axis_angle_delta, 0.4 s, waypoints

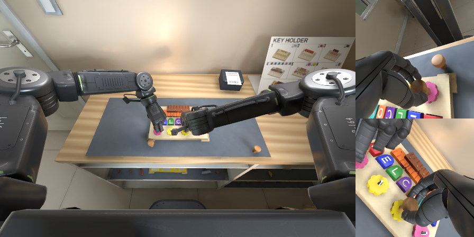R 444 -33 69, 0 -1 -100, 98 21 0, 22, tips 14 22 105, 20 56 106, 5 56 106, -9 36 47, -18 35 42. L 444 95 68, 0 0 -100, 83 56 0, 23, tips 13 -20 105, 20 -56 104, 5 -55 105, -8 -36 47, -18 -35 43. Base. Head 0 54. Camera 129 1 570, 59 0 -81, 0 -100 0

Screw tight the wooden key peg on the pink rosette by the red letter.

right position: -0.2 0.0 -0.1; rotation: 0.01 0.01 1.00 46.9; gripper: 2.8; thumb: -0.1 -0.3 0.0; index: 0.0 0.3 0.0; middle: 0.0 0.3 0.0; ring: 0.0 0.0 0.0; little: 0.0 0.0 0.0
left position: 0.0 0.0 0.0; rotation: 0.01 -0.01 1.00 47.1; gripper: 2.6; thumb: 0.1 0.1 0.0; index: 0.0 -0.3 0.0; middle: 0.0 -0.2 0.0; ring: 0.0 0.0 0.0; little: 0.1 0.1 0.0
base: 0.0 0.0 0.0
